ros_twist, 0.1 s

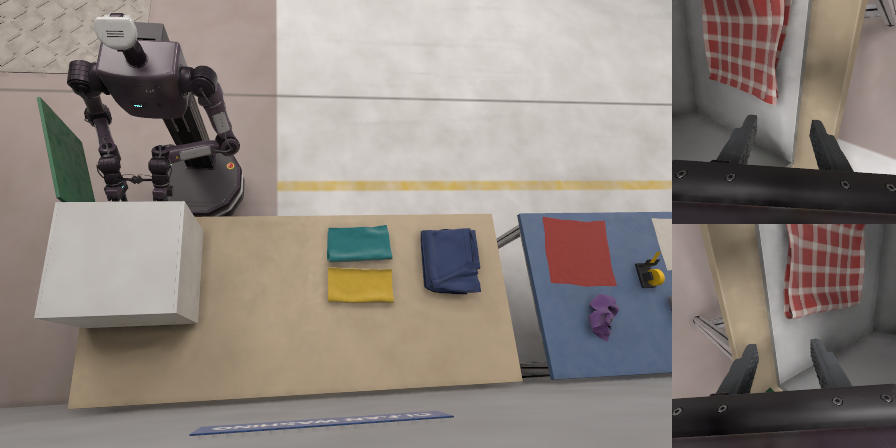R 490 -144 946, 61 5 -79, 79 1 62, 55. L 490 27 945, 62 -5 -79, -79 0 -62, 55. Base. Camera 1156 575 2686, -33 11 -94, 3 99 10

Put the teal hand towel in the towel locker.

right_twist: {linear: {x: 0.000, y: -0.007, z: -0.001}, angular: {x: 0.00, y: 0.00, z: 0.00}}
right_gripper: {position: 0.055}
left_twist: {linear: {x: -0.001, y: -0.007, z: 0.000}, angular: {x: 0.00, y: 0.00, z: 0.00}}
left_gripper: {position: 0.055}
cmd_vel: {linear: {x: 0.000, y: 0.022}, angular: {z: 0.00}}
